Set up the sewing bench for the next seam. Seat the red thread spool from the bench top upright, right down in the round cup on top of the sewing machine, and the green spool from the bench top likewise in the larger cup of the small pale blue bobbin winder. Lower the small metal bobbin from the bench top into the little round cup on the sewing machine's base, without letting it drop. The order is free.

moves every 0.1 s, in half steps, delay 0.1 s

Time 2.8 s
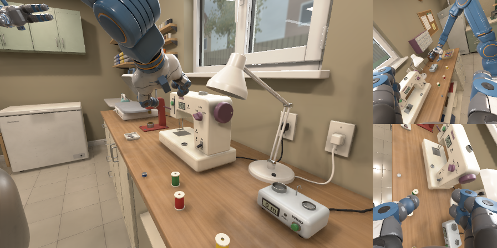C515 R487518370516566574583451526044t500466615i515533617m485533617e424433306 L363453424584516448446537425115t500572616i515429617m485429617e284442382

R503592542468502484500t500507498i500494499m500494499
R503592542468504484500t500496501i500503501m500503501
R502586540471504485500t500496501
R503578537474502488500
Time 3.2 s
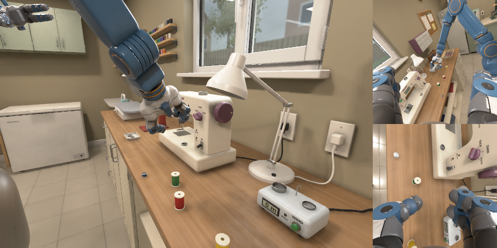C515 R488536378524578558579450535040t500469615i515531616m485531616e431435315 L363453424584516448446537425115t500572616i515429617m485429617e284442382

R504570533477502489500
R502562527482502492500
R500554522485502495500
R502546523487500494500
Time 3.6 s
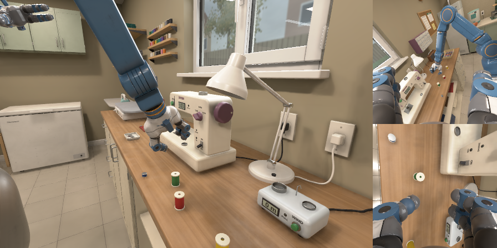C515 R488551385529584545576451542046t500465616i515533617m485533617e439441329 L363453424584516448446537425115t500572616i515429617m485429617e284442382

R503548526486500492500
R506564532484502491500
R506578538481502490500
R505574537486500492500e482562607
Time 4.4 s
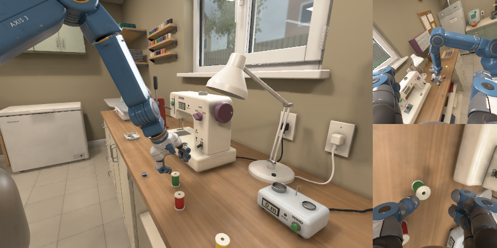C515 R489577397536588531573453550046t500465616i515534617m485534617e436460369 L363453423584516448446537425115t500572616i515429617m485429617e284442382

R500502500
hold
hold
hold
R499500498
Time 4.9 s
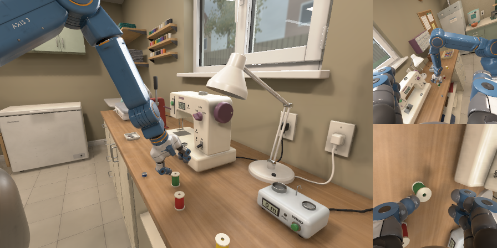C515 R489577397536588531573453550046t500465616i515534617m485534617e436460369 L363453424584516448446537425115t500572616i515429617m485429617e284442382

R499506496t500504500i500496500m500496500
R496516495
R495528493t500504500i500496500m500496500
R496538495t500504500i500496500m500496500
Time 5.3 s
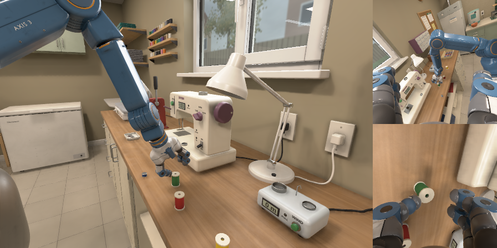C515 R489581396536588531573453550040t500468616i515531617m485531617e435463372 L363453424584516448446537425115t500572616i515429617m485429617e284442382

R499542496t500504500i500496500m500496500
R499538498t500504500i500496500m500496500
R500528500t500504500i500496500m500496500
R499518498t500504500i500496500m500496500
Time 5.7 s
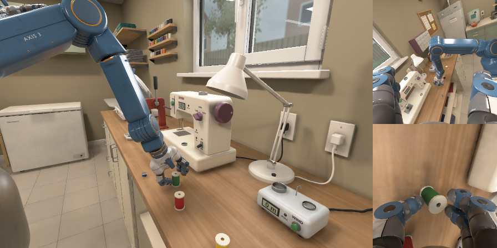C515 R488588396536588530573453550032t500472616i515527617m485527617e435470376 L363453424584516448446537425115t500572616i515429617m485429617e284442382

R499508498t500504500i500496500m500496500
R500502500t500504500i500495500m500496500
Rt500499500i500501500m500495500
Rt500501499i500499499m500499499
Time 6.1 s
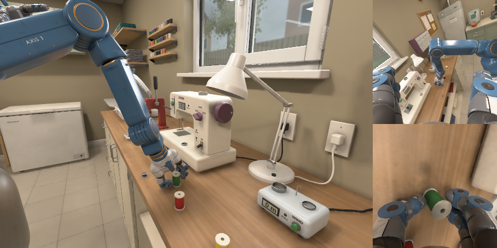C515 R488590396536588531573453550026t500475616i516524618m485524617e435472378 L363453424584516448446537425115t500572616i515429617m485429617e284442382

R500498500t500504498i499497498m500497498
R506490498t500507497i499495498m501497498
R517480494500502500500t500505498i499497499m501498499e515482477
R537470484502504499500e528474462
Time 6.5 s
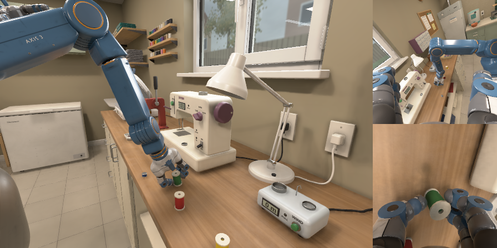C515 R489589395536588530573453550023t500477615i515523616m484522616e436471377 L363453424584516448446537425115t500572616i515429617m485429617e284442382

R557462476501506497500t500503499m501498499e536472453
R573456473501510497500i499497499e541474444
R584456468501514497500m501497499e546480436
R588460467502516495500e548486433
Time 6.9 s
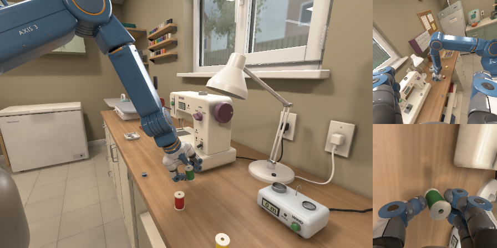C515 R503580390540587529575451545023t500477615i515523616m484522616e443466367 L363453424584516448446537425115t500572616i515429617m485429617e284442382

R590462466502516495500e548492433
R590466466504516494500t500504498e547500431
R592468466504518494500
R592472466502518495500
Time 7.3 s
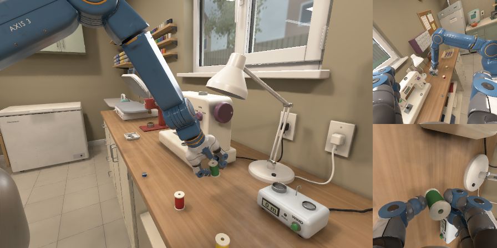C515 R522573383547585525578447534023t500477615i515522616m484522616e453464352 L363453424584516448446537425115t500572616i515429617m485429617e284442382

R594476465502516495500m501497499
R594482465502516495500t500504498i499497499
R596488464502516495500t500505498m501496499
R594494465503514497500i499496499
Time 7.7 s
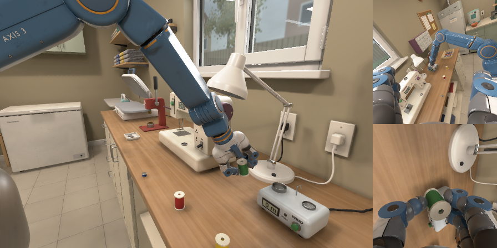C515 R543568376553583520580444523022t500477615i515522616m484522616e463470337 L363453424584516448446537425115t500572616i515429617m485429617e284442382

R590498466503512497500
R577504471503508497500
R561508479503504497500
R537512486501502497500t500506498m502495498
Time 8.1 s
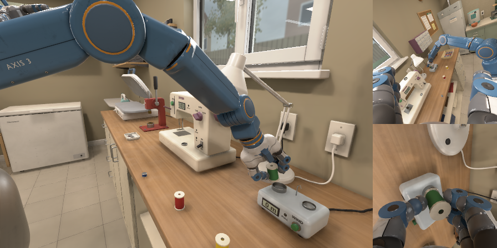C515 R563569368556581517580442515022t500477615i515522617m484522617e473486327 L363453424584516448446537425115t500572616i515429617m485429617e284442382

R519512493
R507506497
hold
hold
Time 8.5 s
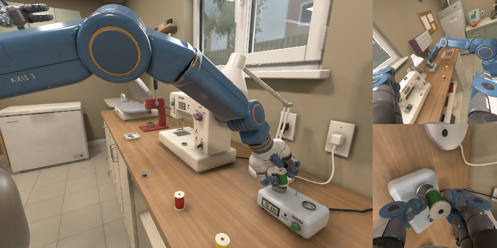C515 R565570367556581517580442515022t500477615i516522617m484522617e474490327 L363453424584516448446537425115t500572616i515429617m485429617e284442382

hold
R498500501
R494496502
R489488504
R472482511499498503500
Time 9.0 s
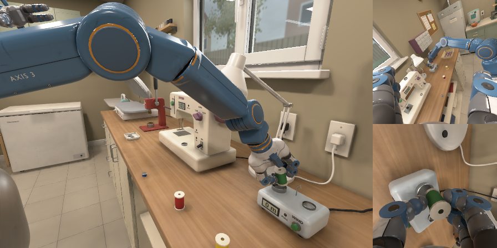C515 R564570367556581517580441515022t500477615i516522617m484522617e473489327 L363453424584516448446537425115t500572616i515429617m485429617e284442382

R448480520497496503500
R424484526496492506500
R409492532496488508500e471436519
R406504533495486510500e470446524
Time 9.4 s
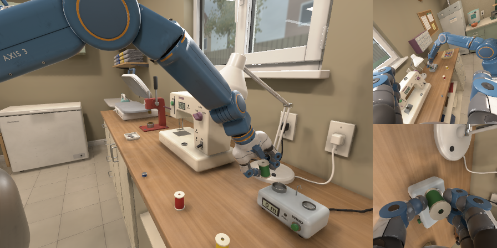C515 R552566372553583518581444520022t500477615i516522617m484522617e470478329 L363453424584516448446537425115t500572616i515429617m485429617e284442382

R406514533493484511500
R408524532493484511500
R410530534494484513500
R410534534494482513500
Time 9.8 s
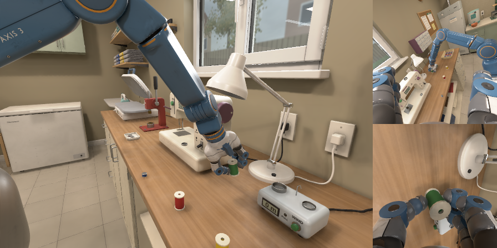C515 R531570380544587520582452532022t500477615i516522617m484522617e464469334 L363453424584516448446537425115t500572616i515429617m485429617e284442382

R410534534493482511500i498496499
R409534532493484511500e482492537
R409534532495484510500e482494539
R409534532495484510500e481498541
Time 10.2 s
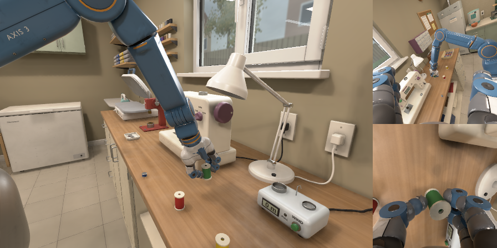C515 R512578387534592521580460544022t500477615i516522617m484522617e461467341 L363453424584516448446537425115t500572616i515429617m485429617e284442382

R412534533495486510500e478500549
R419532530495490508500
R433526525498494505500
R452522516499496503500
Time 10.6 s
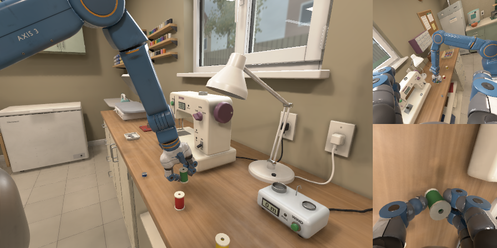C515 R494585394526594521578467553021t500477615i516522617m484522617e455466351 L363453424584516448446537425115t500572616i515429617m485429617e284442382

R471516509
R484510504
hold
hold
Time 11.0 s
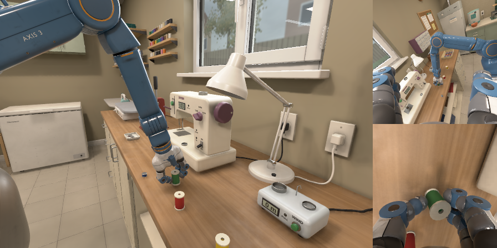C515 R488588396525595521578468554021t500477615i516522617m484522617e449467361 L363453424584516448446537425115t500572616i515429617m485429617e284442382

hold
Ri497495498m503494498
hold
R500502500
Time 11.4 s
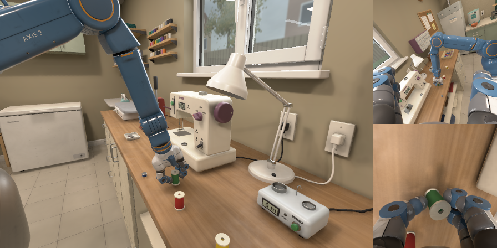C515 R488588396525595521578468554021t500477615i515521617m485522617e449467361 L363453424584516448446537425115t500572616i515429617m485429617e284442382

R499508498500500504500
R502510499498500507500
R506506498
R502504499
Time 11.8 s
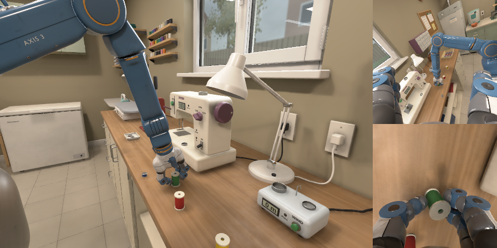C515 R489590396522595520579470554021t500477615i515521617m485521617e455469356 L363453423584516448446537425115t500572616i515429617m485429617e284442382

hold
hold
hold
hold
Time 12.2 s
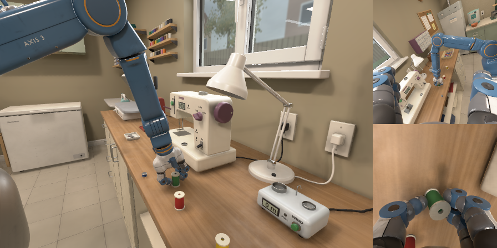C515 R488590396522595520579470554021t500477615i515521617m485521617e455469356 L363453424584516448446537425115t500572616i515429617m485429617e284442382

Rt500503499i499498499m502497499
R500500500t500499500i500499500m500499500
Ri500501500m500501500
Rt500498500i500502500m500502500
Rt500498500i499503500m501503500
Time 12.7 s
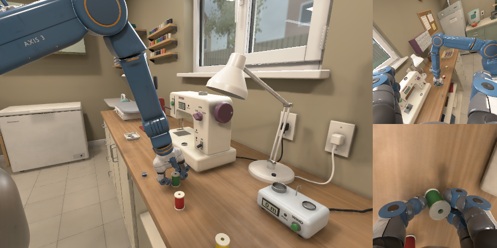C515 R488590396522595520579470554023t500476615i516522617m484522617e455469356 L363453424584516448446537425115t500572616i515429617m485429617e284442382

Rt500497500i499503500m501503500
Rt500491500i499510500m501509500
Rt500491500m500509500
hold
hold
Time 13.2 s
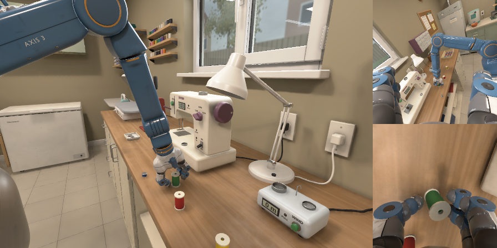C515 R488590396522595520579470554039t500468616i515530617m485530617e455469356 L363453424584516448446537425115t500572616i515429617m485429617e284442382

hold
hold
Ri500501500
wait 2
R500486500
R500468500
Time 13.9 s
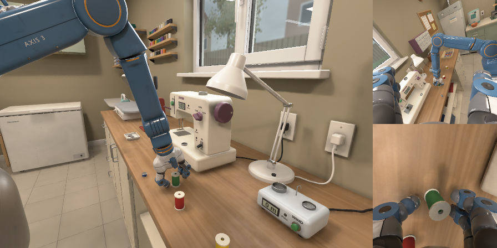C515 R488590396522595520579470554045t500466615i515533617m485533617e455469355 L363453424584516448446537425115t500572616i515429617m485429617e284442382

R499440498501500497500
R499420496504500494500
R497414497507500491500
R496420495509500490500
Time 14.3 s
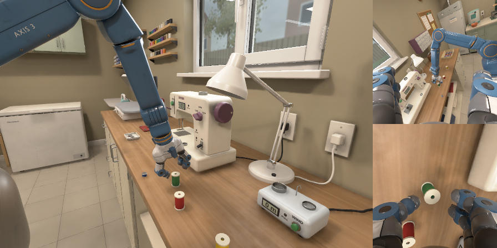C515 R488578396524595522578468554045t500466615i515533617m485533617e453461349 L363453424584516448446537425115t500572616i515429617m485429617e284442382

R499440496507500491500
R500464496504500494500
R503492497502502495500
R504514499502502495500e487504528
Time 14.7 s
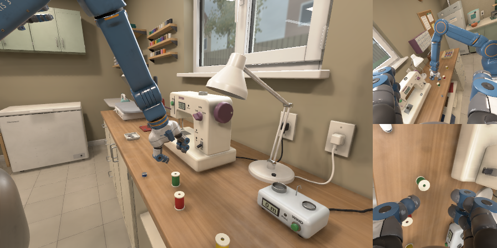C515 R488565395530592526576460552045t500466615i515533617m485533617e446451344 L363453424584516448446537425115t500572616i515429617m485429617e284442382

R499524503503500497500e501514521
R500538500502500495500e534528494
R500554500504500492500
R505550502506500493500
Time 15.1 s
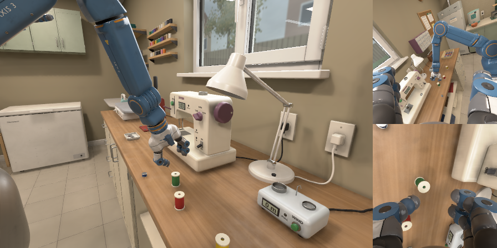C515 R488570395534590528574457551045t500466615i515533617m485533617e448454347 L363453424584516448446537425115t500572616i515429617m485429617e284442382

R504536505
R500520504502500499500
hold
hold
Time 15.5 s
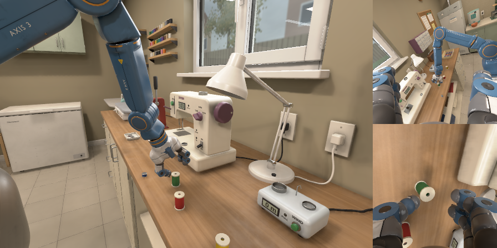C515 R489579396536588530573453549045t500466615i515533617m485533617e456462345 L363453424584516448446537425115t500572616i515429617m485429617e284442382

hold
hold
hold
R499506498t500502500i500498500m500498500
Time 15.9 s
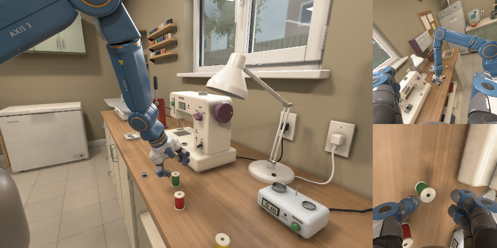C515 R489579396536588530573453549045t500466615i515533617m485533617e456463345 L363453424584516448446537425115t500572616i515429617m485429617e284442382

R499514498t500504500i500496500m500495500
R499526498i500496500
R500534500t500504500i500496500m500495500
R500536500t500504500i500496500m500495500
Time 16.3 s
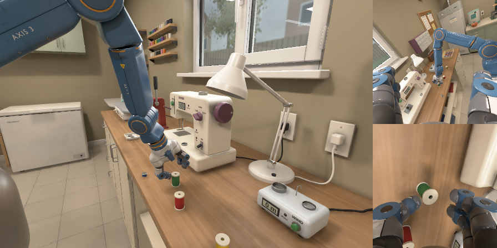C515 R488582396536588530573453549039t500468615i515531617m485530617e458465345 L363453424584516448446537425115t500572616i515429617m485429617e284442382

R500532500t500504500i500496500m500495500
R500522500t500504500i500496500m500495500
R499514498t500504500i500496500m500495500
Rt500504500i500495500m500495500
